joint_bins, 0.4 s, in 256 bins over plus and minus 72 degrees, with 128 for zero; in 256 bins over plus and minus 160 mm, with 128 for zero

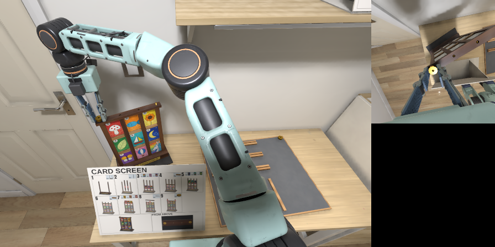R joints -14 61 72 58 -57 91 -116, 490 423 379, 0 0 -100, 8 -100 0, 25. Torso joints 442. Base. Camera 0 131 830, 69 -4 -72, -5 -100 0

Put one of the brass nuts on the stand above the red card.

125 123 116 128 138 123 193 0 128 128 128 128
